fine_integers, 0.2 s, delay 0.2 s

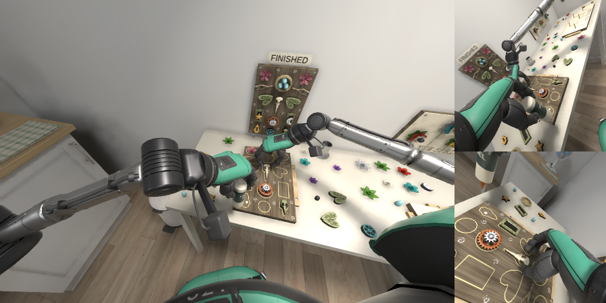R 438 -251 53, -1 1 -100, 39 92 1, 31, tips 15 23 125, 24 70 125, 6 70 125, -10 40 66, -22 39 59. L 297 -93 160, 7 -17 -98, -40 90 -18, 28, tips 14 -25 124, 24 -68 125, 6 -69 125, -10 -43 56, -22 -42 51. Base. Head -12 42. Camera 112 -17 498, 68 -15 -72, -21 -98 1
43787,-25148,5263,-6309,-30679,-146,3140,1504,2350,12466,2374,7004,12546,617,6977,12475,-992,4018,6619,-2153,3919,5926,29691,-9265,16002,-6478,30264,-2807,2797,1441,-2532,12412,2417,-6799,12516,635,-6858,12535,-988,-4295,5553,-2173,-4166,5104,0,0,0,-2097,7356

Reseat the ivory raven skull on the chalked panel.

43652,-25025,4897,-6185,-30718,-126,3110,1510,2364,12466,2378,7044,12548,620,6983,12522,-1070,4017,6587,-2142,3906,5912,29676,-9275,16037,-6475,30263,-2807,1294,1540,-3432,12212,2313,-6477,12476,630,-6397,12373,-1000,-4315,5515,-2105,-4079,5183,-11,-11,1,-2096,7338
